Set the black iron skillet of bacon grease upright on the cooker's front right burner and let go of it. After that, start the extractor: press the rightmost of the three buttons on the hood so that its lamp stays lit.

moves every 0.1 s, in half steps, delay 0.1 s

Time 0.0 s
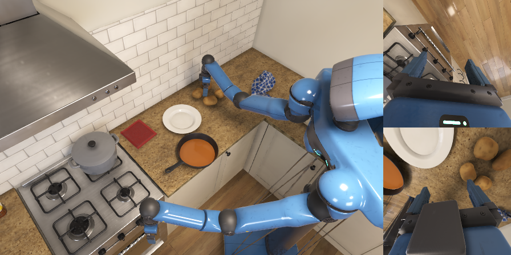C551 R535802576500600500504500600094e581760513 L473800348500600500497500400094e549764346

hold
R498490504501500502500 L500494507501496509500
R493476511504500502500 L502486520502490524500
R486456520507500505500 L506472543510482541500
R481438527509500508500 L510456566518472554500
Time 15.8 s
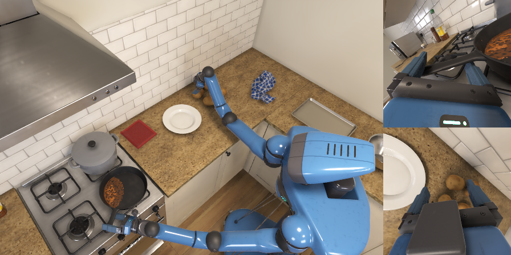C551 R519813597470586541510460591094e573814524 L410841372401500517513562578094e545852353

L566492490
L567484489
L560472493500502500460
L548452507500506500460
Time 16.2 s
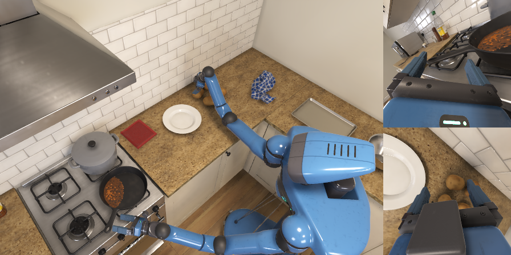C551 R519813597470586541510460591094e573814524 L423838370401500517514561578094e554866351

L537430525502512499460
L534412538503516498500
L535400544503520498460
L531394546503520498460
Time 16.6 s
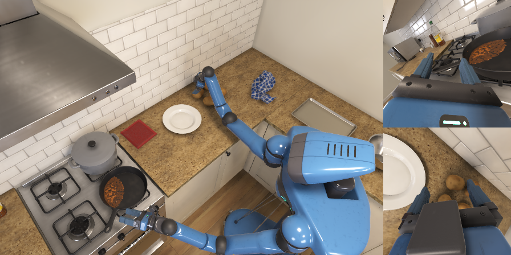C551 R519813597470586541510460591094e573814524 L432822376404501526522560577057e555867352

L527392547503520498460
L524394546503520498460
L524394546503520498460
L525394548506520499470
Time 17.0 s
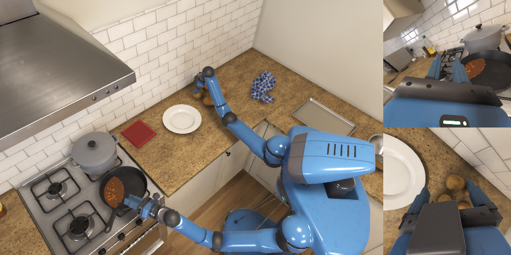C551 R519813597470586541510460591094e573814524 L438799386409502541534558574022e548857354

L525394548506520499500
L527394547503520498500
L529394546503520498500
L529394546503520498500
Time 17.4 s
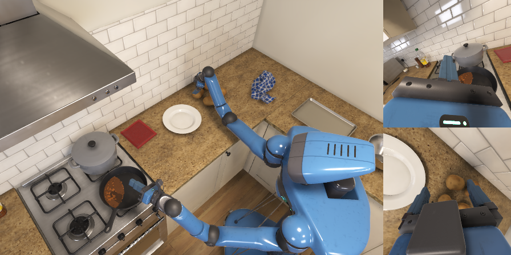C551 R519813597470586541510460591094e573814524 L444776397416501554546554570000e540842357

L529394546503520498500
L529394546503520498500
L529398543503520498500
L525412536504518500500
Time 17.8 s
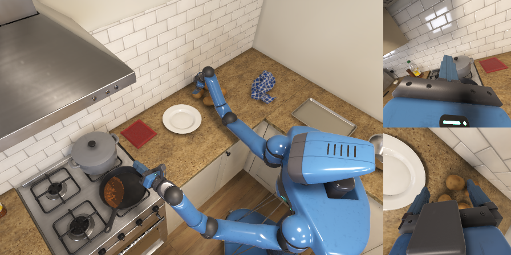C551 R519813597470586541510460591094e573814524 L450752407425501566557552564000e535823360

L520430527504512500500
L514454517502508499500
L508474509
L502490503500502500500
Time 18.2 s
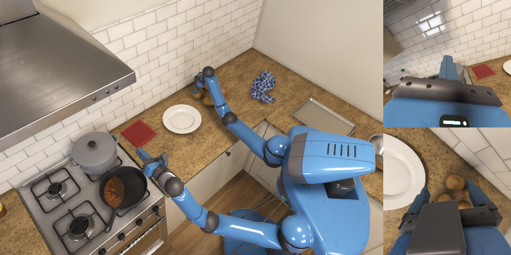C551 R519813597470586541510460591094e573814524 L454739412431500572563550559000e534809362

L500498500
hold
hold
hold
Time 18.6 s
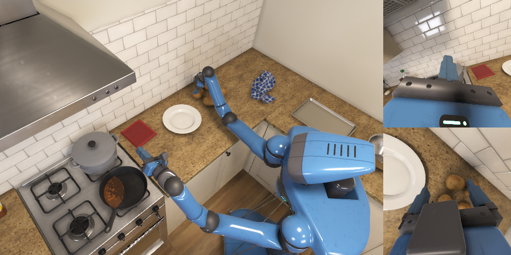C551 R519813597470586541510460591094e573814524 L454738413432500573563550559000e534807362

R500494500 L502494499
R500486500e500486500 L502488499e500490500
R502478499e500478500 L502478499e498482501
R502470499e500472500 L502470499e500474500
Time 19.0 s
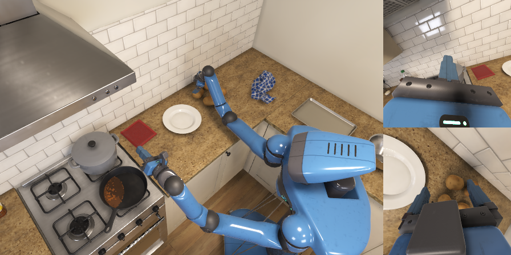C551 R519811597470586541510460591094e573812524 L454737413431500573563550559000e534806362

R502466499e500466500 L500466500e500466500
R500456500e500456500 L500456500e500458500
R500450500e500450500 L502448499e500452500
R502444499e500446500 L502444499e500446500
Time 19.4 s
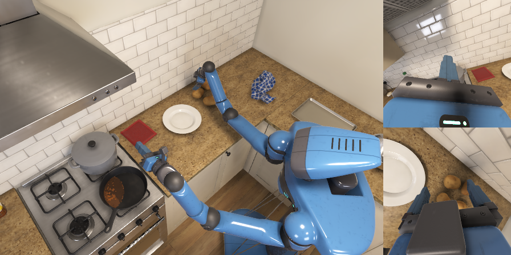C551 R519802597470586541510460591094e573805524 L454728413431500573563550559000e534798362

R502444499e500446500 L502444499e500446500
R502452499e500452500 L502452499e500454500
R500454500e500454500 L500456500e500458500
R500456500e500454500 L498456501e500458500
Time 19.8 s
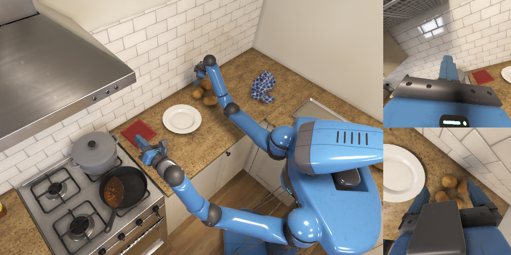C551 R519791597470586541510461591094e573793524 L455716412431500573563550559000e534786362

R500456500e500456500 L500456500e500458500
R502456499e500456500 L502456499e500458500
R502454499e500454500 L502456499e500458500
R502454499e500454500 L502454499e500458500
